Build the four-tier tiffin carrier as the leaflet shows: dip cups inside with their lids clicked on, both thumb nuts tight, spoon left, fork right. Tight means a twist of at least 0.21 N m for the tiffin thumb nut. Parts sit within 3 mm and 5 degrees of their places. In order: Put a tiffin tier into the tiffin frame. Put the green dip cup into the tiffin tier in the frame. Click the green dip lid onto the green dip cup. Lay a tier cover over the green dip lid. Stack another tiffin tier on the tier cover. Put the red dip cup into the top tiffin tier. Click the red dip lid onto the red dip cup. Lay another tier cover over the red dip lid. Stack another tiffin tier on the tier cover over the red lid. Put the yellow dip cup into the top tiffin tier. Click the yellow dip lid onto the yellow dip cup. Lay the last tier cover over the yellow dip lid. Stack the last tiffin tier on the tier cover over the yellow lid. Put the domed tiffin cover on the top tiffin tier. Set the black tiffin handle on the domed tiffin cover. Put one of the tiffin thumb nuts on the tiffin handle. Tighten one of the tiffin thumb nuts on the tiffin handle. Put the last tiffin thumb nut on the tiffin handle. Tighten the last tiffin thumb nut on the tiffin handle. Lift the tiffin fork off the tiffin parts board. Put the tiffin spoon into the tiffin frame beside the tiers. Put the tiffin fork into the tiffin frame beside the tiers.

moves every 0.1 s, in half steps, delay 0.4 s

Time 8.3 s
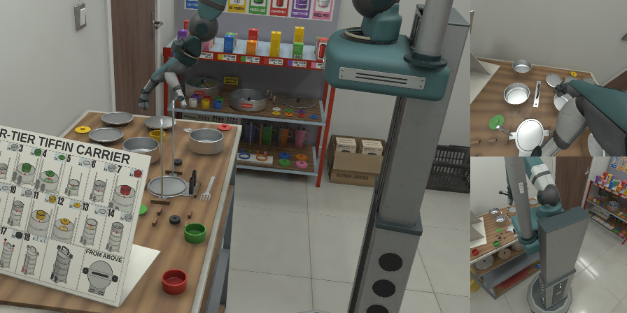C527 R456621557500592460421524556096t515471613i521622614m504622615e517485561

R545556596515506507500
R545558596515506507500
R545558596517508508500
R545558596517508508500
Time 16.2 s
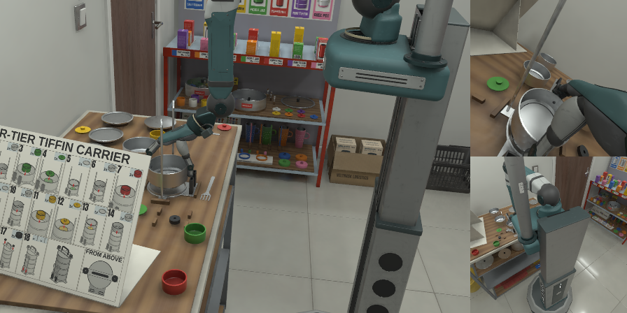C527 R459663552489598485402492518096t516483619i521609622m504602626e498526558

R500518500
R500514500
hold
hold
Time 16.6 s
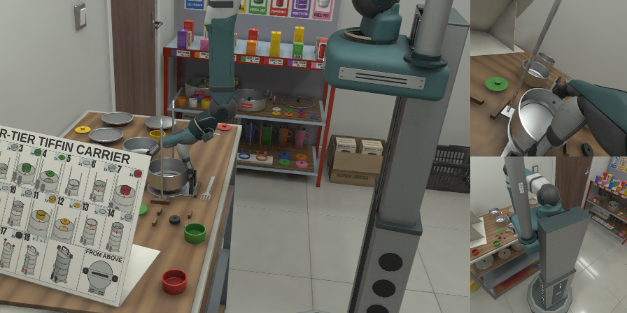C527 R459666552485597482403489522096t516483619i521608622m504602626e497531559

hold
hold
hold
hold
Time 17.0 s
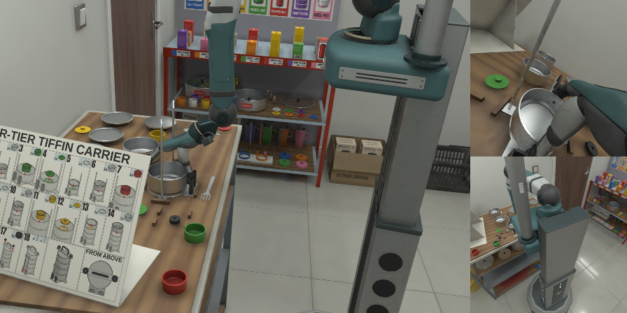C527 R459668552485597482403489522096t515482619i521609621m504602626e497532559

hold
R500502502t499502501i500496501m500496500
Rt499500500i500500501m500500501
Rt500498500i500502499m500502500
R500502500t502496498i500503498m500504499
Rt501492496i500509493m500516490
Rt500489492i500512491m500515490
Rt500489491i500509494m500513492
Rt498494493i500503498m500507495
Rt499497495m500504498
Rt498499497m500502499
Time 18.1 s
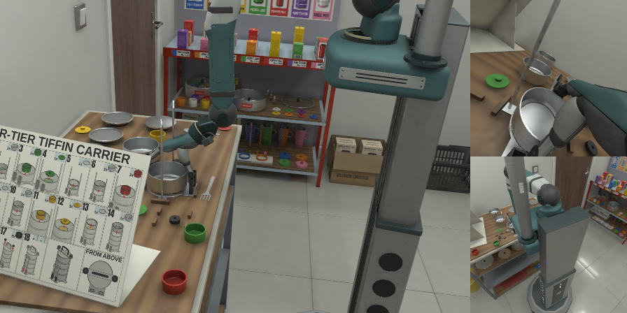C527 R459668552485597482403489522096t516476616i522616617m504612622e497532559

Rt499500499
hold
Rt501501501
Rt501501502
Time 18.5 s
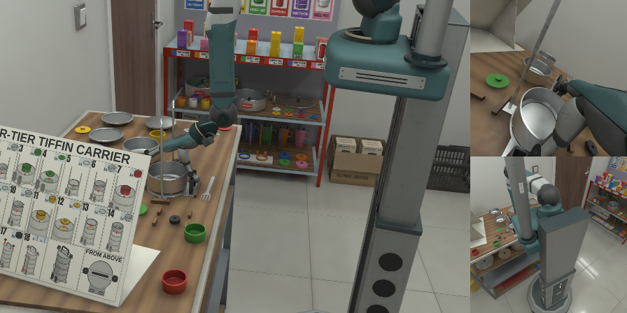C527 R459668552485597482403489522096t514465606i522622613m504622615e497533559

Rt501502502
Rt501502502
Rt501502502
Rt500503503
hold
hold
Rt500502501
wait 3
Rt500501501
Rt500501500
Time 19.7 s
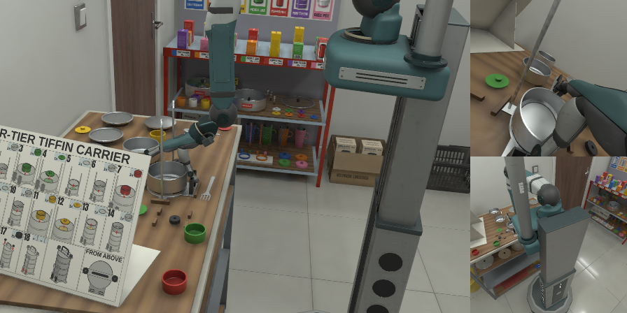C527 R459668552485597482403489522096t515467609i522622613m504623615e497533559

Rt499500500
Rt500499499
hold
Rt500499499
hold
Rt500499500
hold
hold
hold
Rt500502502
Rt500503503
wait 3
R500494500
R500482500
R500468500t500502502
R500454500t500504503
R500446500
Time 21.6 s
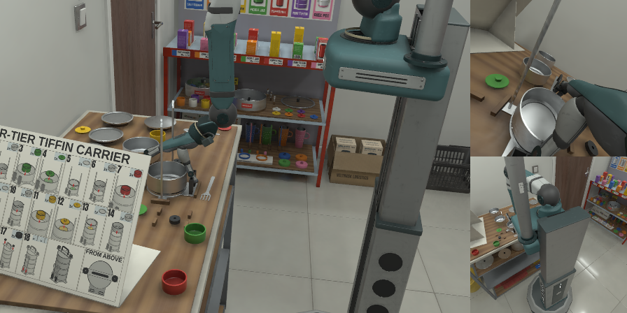C527 R459668552485597482403489522096t515468611i522622613m504623615e497533559

R500450500
R500466500t500501500
R500484500
hold
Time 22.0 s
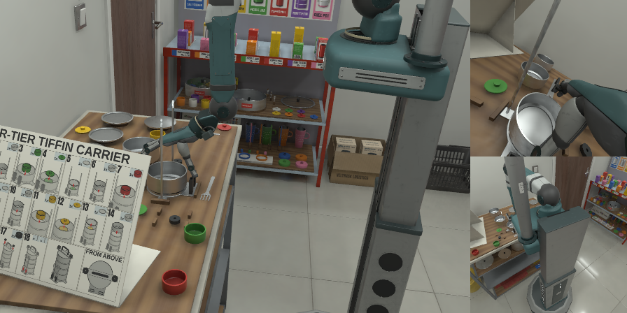C527 R458660552484597482403488522096t515470613i522622613m504623615e498524559

hold
hold
Rt501501501i499498502m500492502
Rt501505504i496493506m500462502
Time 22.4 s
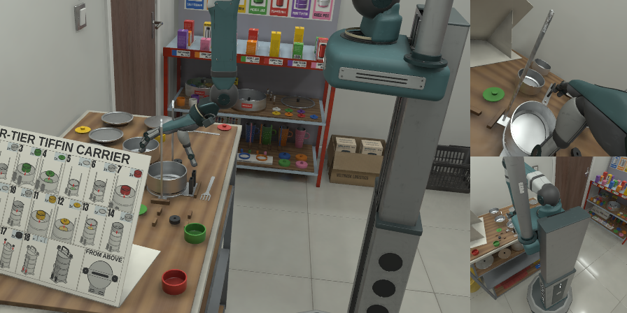C527 R459655552485597482403489522096t515472613i522622613m504623615e499519559

Rt501510507i495487509m501433483
Rt500514508i495485508m502434463
Ri497490505m502459460
hold
Rt500503501m501496490
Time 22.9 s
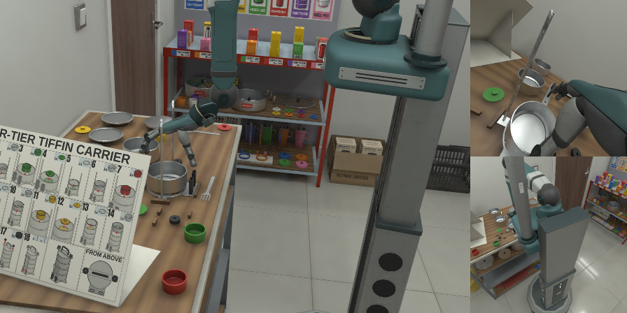C527 R458655552485597482403489522096t515476617i518616619m504585616e499519559

Rm500499496
R500494498t500511502i500494502
R501472496t500517502i500488502
R502446492500498498500
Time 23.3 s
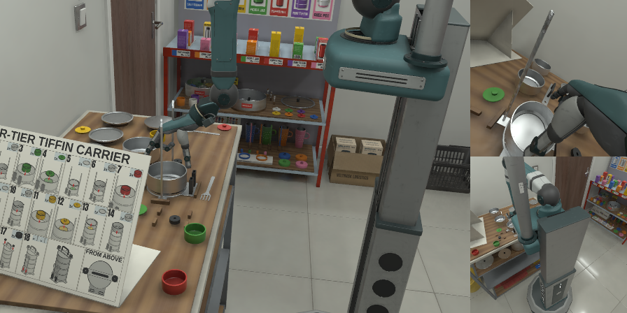C527 R458655552485597482403489522073t515487623i515607623m506544577e499519559

R503422484503494497500t500507500i500489500
R504408474505490497500t500502500i500496500m500500499
R506400462505486495500t500501500i500497500
R510402451506482493500t500504500i500497500
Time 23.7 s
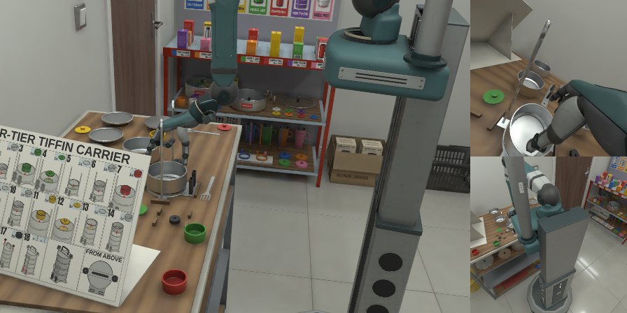C527 R458649551485597482403489521053t515502625i515595626m506544575e501514558

R516410436508476493500t500510500i500491501m500500498
R523426421508472493500t500501500i500498500m501500500
R532460409510468494500t500506500i500493500m500500499
R537496402509466496500t500495499i500503499m500500501
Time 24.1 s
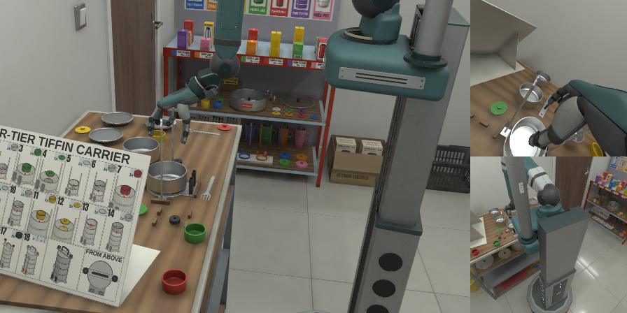C527 R460632546489598484401491514048t515504625i515591626m506544574e507499555

R537534402507468497500m500500501
R538558410507470497500
R536576418507472497500t500498500
R534582426506474499500
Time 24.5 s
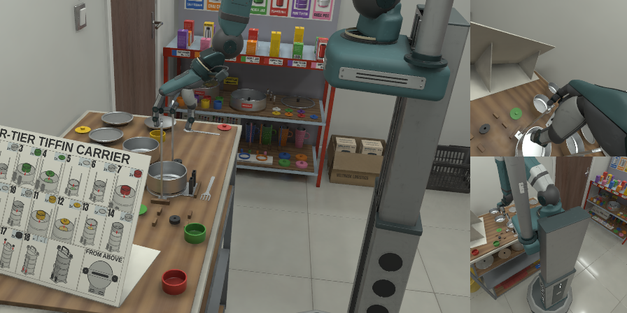C527 R465620530495599489400494493039t515510625i515584626m506544573e518485548

R534588429504476501500
R532590435504476501500
R531592439506476499500
R529592443506478499500
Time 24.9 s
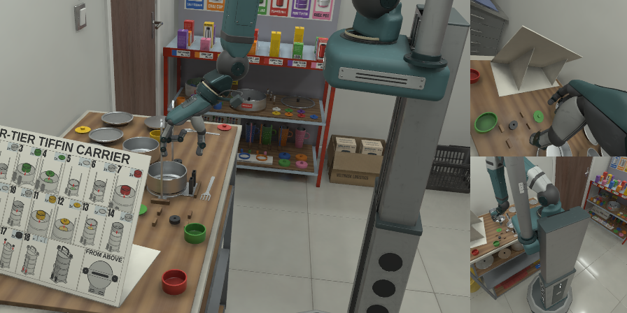C527 R473632513499600494404497471046t515505624i515588625m506544574e515492536

R525580450504482499500
R521562461502486500500
R513534478
hold
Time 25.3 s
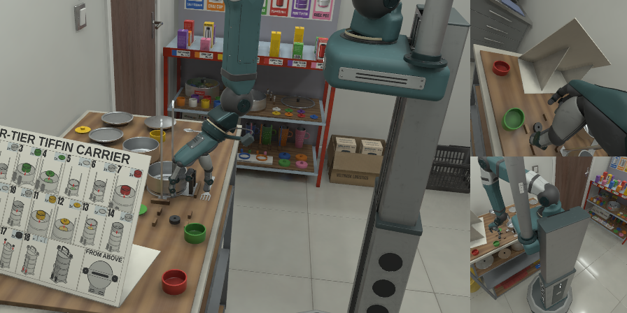C527 R480653499500600499411499454046t515505624i515588625m506544574e511513521

hold
hold
hold
hold
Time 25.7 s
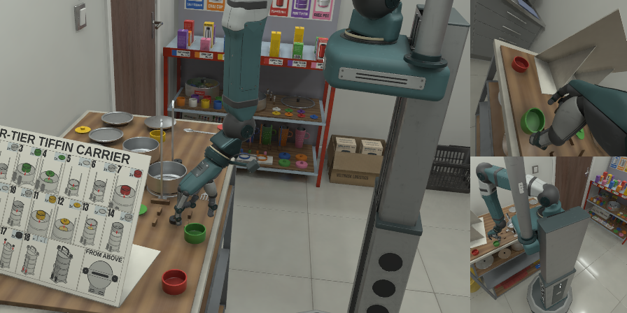C527 R482662494500600500415500448045t515505624i515588625m506544574e511521516

hold
R500522498500498500500
R501540496
R501544496
R500532500500500500500
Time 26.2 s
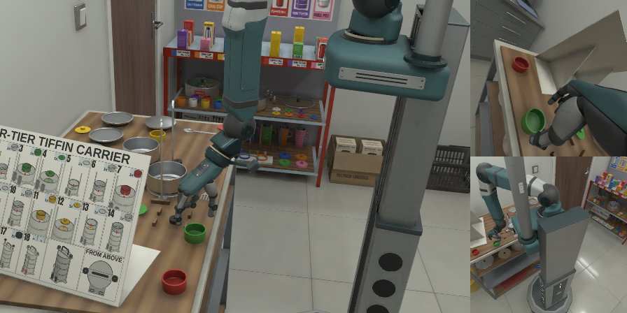C527 R482662494500600500414500448045t515505624i515588625m506544574e511521516

R502518502
hold
hold
Rt500505500i500494500
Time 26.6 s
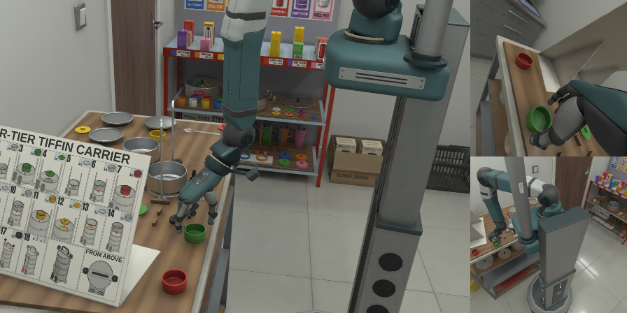C527 R483669493500600500415500447046t515505624i515588625m506544574e510529515

hold
Rt500505500i500494500
Rt500504500i500495500
Rt500504500i500495500
Rt500504500i500495500
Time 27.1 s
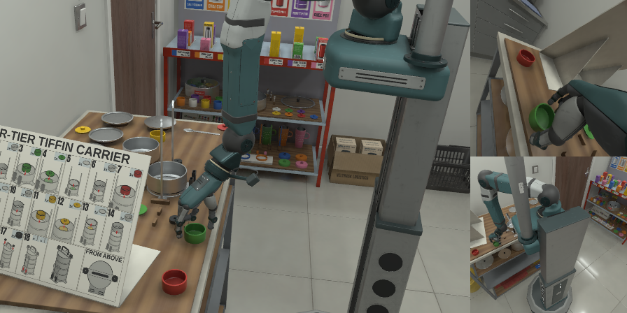C527 R483670494500600500415500448044t515506624i515587625m506544574e510530515

Rt500504500i500495500
Rt500504500i500495500
Rt500502500i500498500
Rt500506500i500495500m500500498
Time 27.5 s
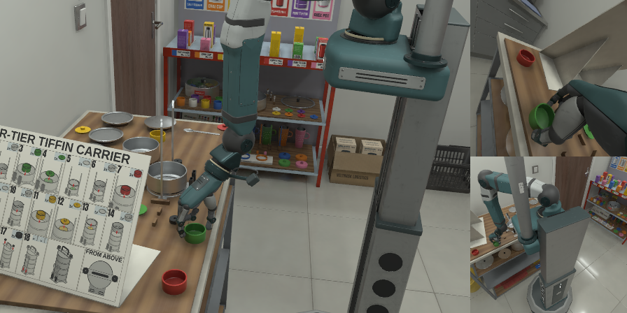C527 R483670494500600500415500448035t515512624i515579625m506544574e510530515

Rt501507499i501493499m500500497
Rt501509499i501492499m500500497
Ri501491499m500500497
Rt500509499m500500497
Rm500500497
R500498500m500500497
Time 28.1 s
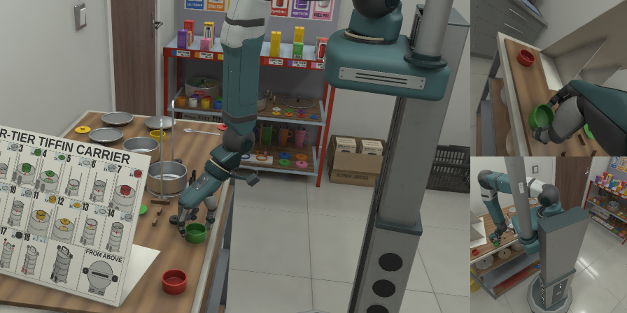C527 R483670494500600500415500448031t515514624i515576625m506544572e510530515

R500486502
R498470510500502500500m500500497
R492454535500508500500
R487448563498516502500m500500497
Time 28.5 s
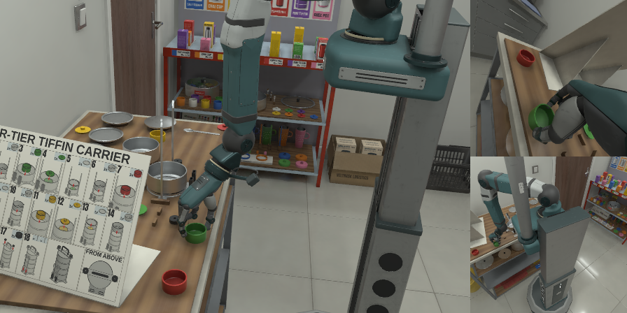C527 R483670494500600500415500448030t515515624i515576626m506544568e510530515

R483450586497522503500
R481458598497522505500
R480466604498524508500m500501499
R479474608500524510500
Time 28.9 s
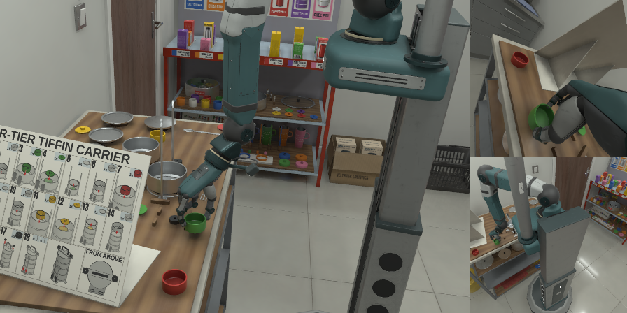C527 R482663498499600500413499451030t515515624i515576626m506544565e509524517

R475482607501522513500
R472490602502522511500
R469496587503520507500
R468500573502516502500
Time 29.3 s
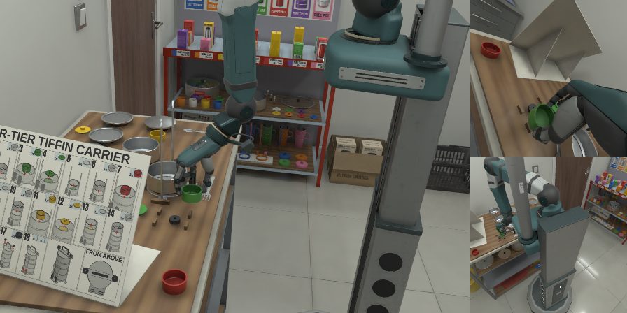C527 R477654520493600498405493468031t515515624i515576626m506545563e504516534

R467504560502514498500
R462508553501514496500
R459508547500514492500
R457508540498514489500
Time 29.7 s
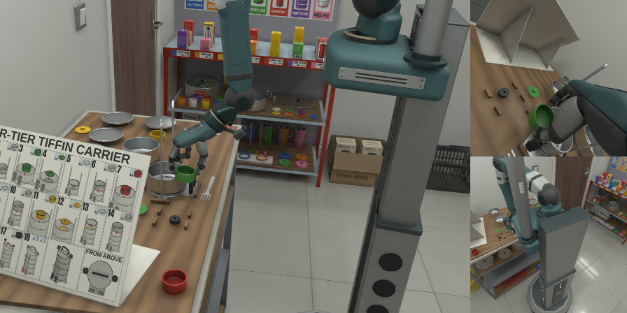C527 R472653536488599500403489480031t515515624i515576626m506545563e502516544

R458506532496514489500
R465506527496512489500
R478502518
hold
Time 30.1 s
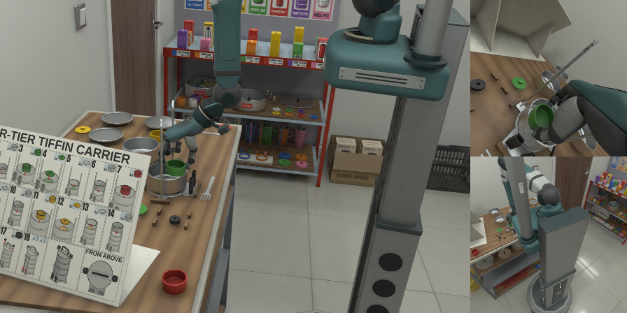C527 R463655547494600501401494491031t515515624i515576626m506545563e500516554

R500500502500500500500
hold
R500500500
hold
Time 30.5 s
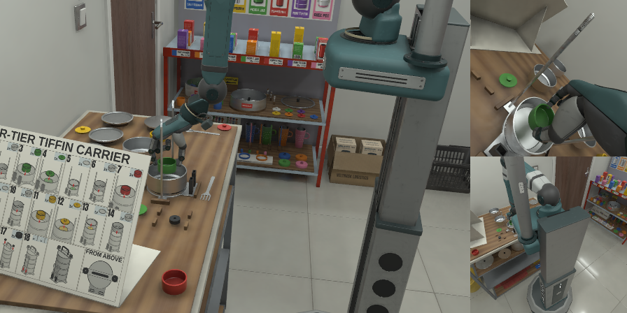C527 R458656550499600499400499497031t515515624i515576626m506545563e500516556

hold
R502520500500500498500
R502540500
R502550500498502498500
R500546500
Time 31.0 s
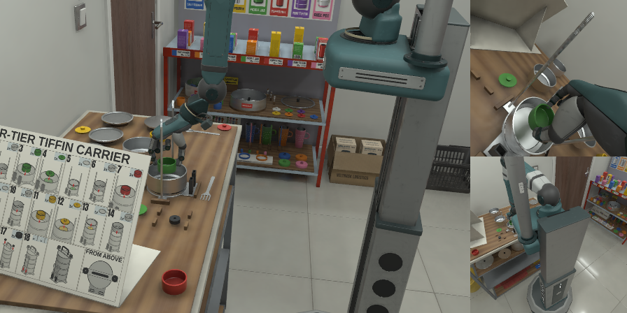C527 R458656551499600499400499497031t515515624i515576626m506545563e500516556

R500538500
R500526500
R500512500
R502504500
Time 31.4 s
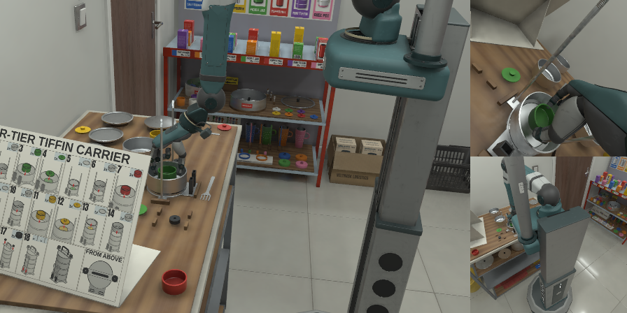C527 R458664551500600499400500498031t515515624i515576626m506545563e499522556

hold
hold
hold
hold
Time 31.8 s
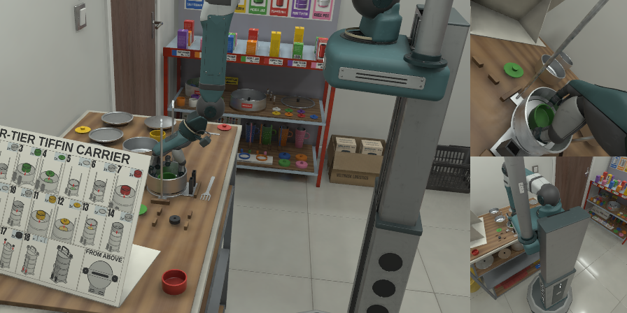C527 R458668550500600499400500498031t515515624i515576626m506545563e498528556

hold
Rt500504500i500496500
Rt500499500i500499500
Rt500498500i500502500
Rt500496500i500504500
Rt500494500i500508500m500499503
Rt500496500m500499506
Rt500498500i500504500
Rm500500506
R500494500t500501500i500499500m500500506
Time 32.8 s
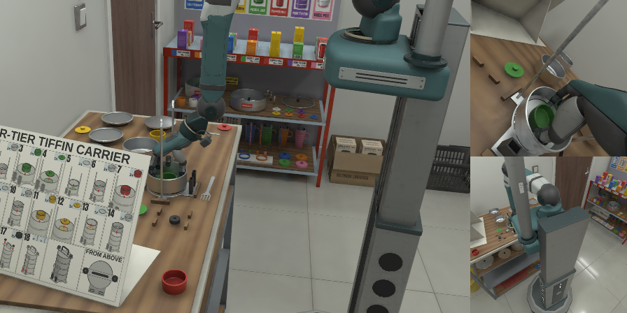C527 R458668550500600499400500498035t515512624i515579626m506545563e498528556

R502484500
R502470500
R500456500
R500452500
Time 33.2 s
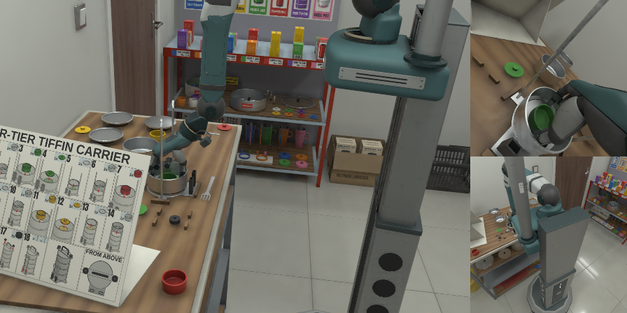C527 R458668550500600499400500498040t515509624i515584626m506544570e498528556

R500456500
R500468500
R500484500
hold
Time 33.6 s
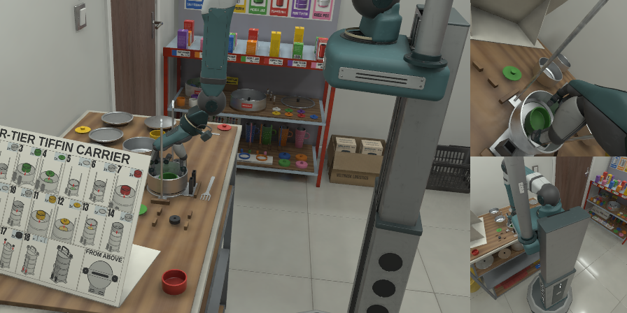C527 R459663551500600499400500498039t515510624i515584626m506544574e498523556

hold
hold
Rt500497500i500503500
Rt500491501i500511500
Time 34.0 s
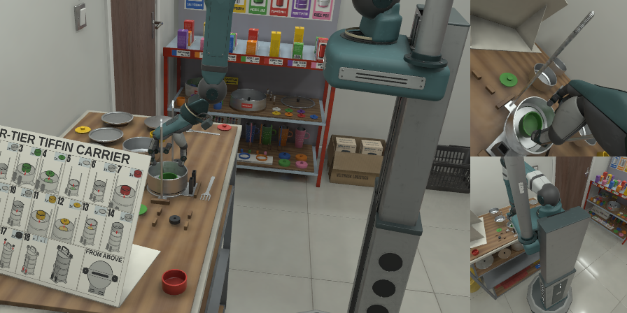C527 R459656550500600499400500498039t515510624i515584626m506544574e500516556

Rt500483500i500517499
Rt500481499i500518498
hold
Rt500493498
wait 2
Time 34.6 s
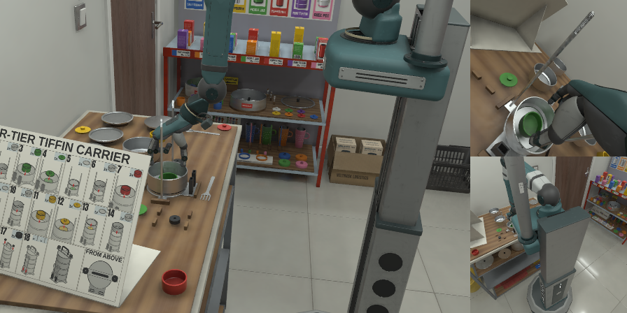C527 R459656550500600499400500498052t515501625i515594626m506544574e500516556

hold
hold
hold
hold
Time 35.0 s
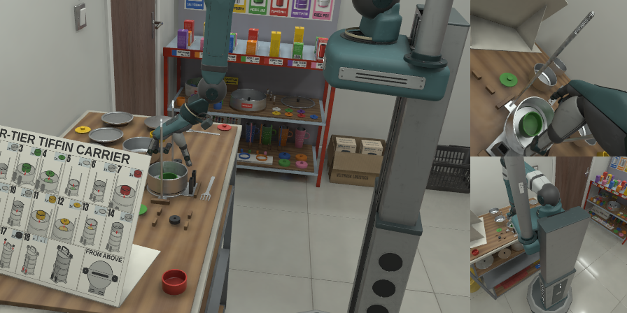C527 R459656550500600499400500498071t515488623i515605624m506544574e500516556

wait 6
Rt500514502i500493502
Rt500518502i500489502
Ri500489501
Rt500510500i500489500
Rt500504500i500490500
Rt500503500i500499500
Rt500507499i500496500m500500498
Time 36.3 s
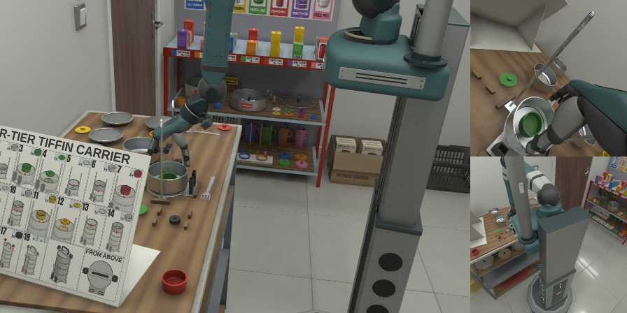C527 R459656550500600499400500498058t515498625i515599626m506544574e500516556

Rt500499500i500501500m500500501
Rt500502500i500495500m500500499
Rt500498500i500501500m500500501
Rt500504500i500497500
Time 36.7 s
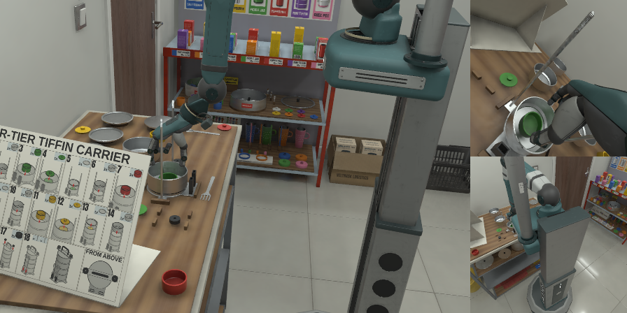C527 R459656550500600499400500498043t515507625i515587626m506544574e500516556

Rt500508500i500494500m500500497
hold
Rt500496500i500501500m500500501
hold
hold
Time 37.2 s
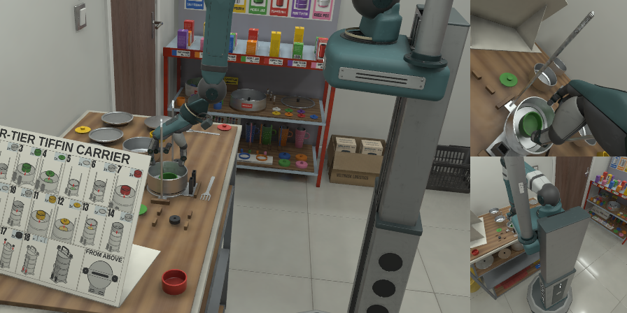C527 R459656550500600499400500498040t515510624i515586626m506544574e500516556

R502518500502498500500
R502538502
R502548502502498500500
R502548502
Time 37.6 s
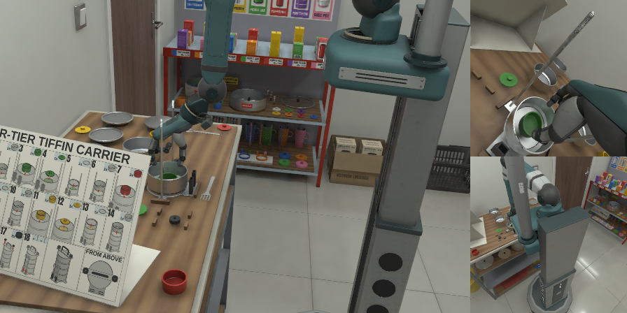C527 R459656550500600499400500498037t515511625i515583626m506544573e500516556

R502538500
R502526500
hold
R500504500
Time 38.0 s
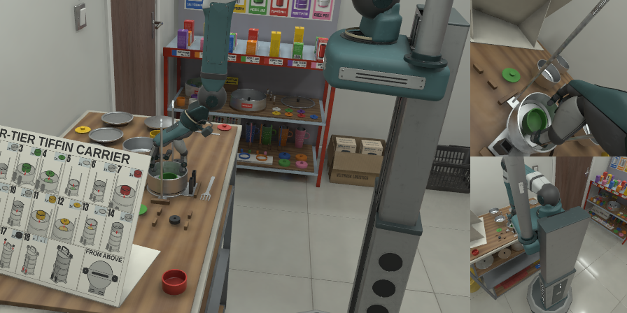C527 R459662551500600500400500497041t515508625i515585626m506544574e499522556

hold
R502500500t500504500i500497500
hold
Rt500504500i500496500
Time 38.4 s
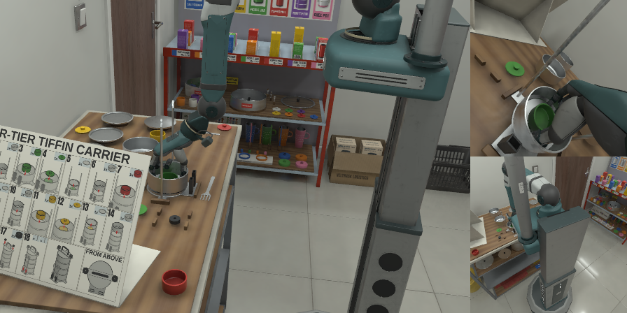C527 R459668551500600500400500496040t515509625i515585626m506544574e498528556

Rt500504500i500496500
Ri500496500
Rt500503500i500495500
Rt500503500i500495500
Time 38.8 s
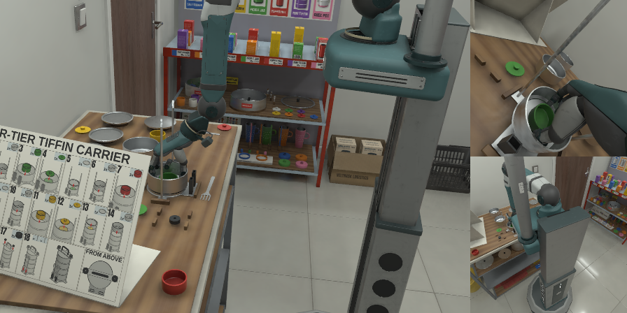C527 R459668551500600500400500496037t515512625i515583626m506544574e498528556

R500500500t500501500i500498500
Rt500506499i500495499m500500498
Rt501508499i501493499m500500497
Rm500500497
Rt501509499i501491499m500500497
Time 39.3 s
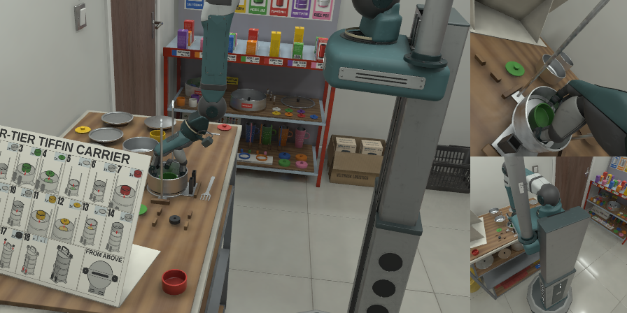C527 R459668551500600500400500496031t515515625i515578626m506544574e498528556

Rt500509499m500500497
Rm500500497
Rm500500497
R500494500
R500484500m500500497
R498470500
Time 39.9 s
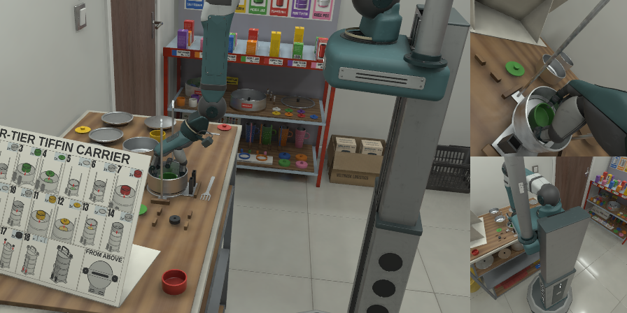C527 R459668551500600500400500496030t515516624i515577626m506544569e498528556

R498458502m500500497
R498452502498502498500
R498454502
R498466500m500501499
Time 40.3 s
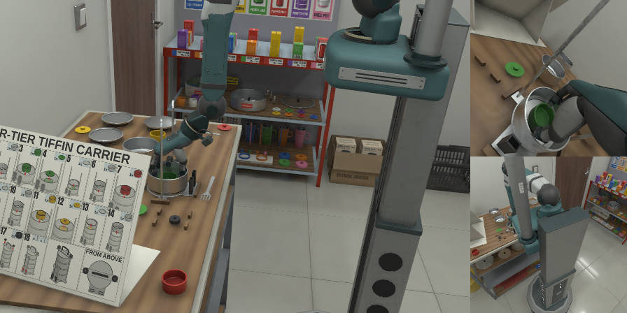C527 R459666551500600500400500496030t515516624i515577626m506544566e498525556

R500484500
hold
hold
hold
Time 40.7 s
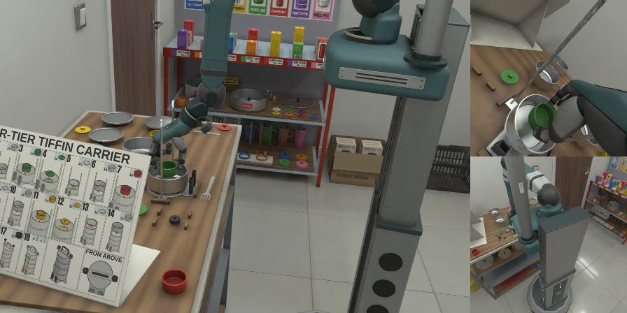C527 R459658551501600499400501497030t515516624i515577626m506544564e500518557

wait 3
R500520500498502500500
R500540500
R500550500498502500500
R500548500
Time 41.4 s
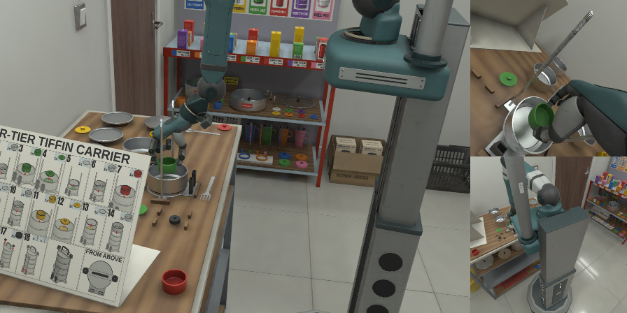C527 R459656551501600499400501497030t515516624i515577626m506545563e500516557

R502538500
R502526500
R500514500
hold
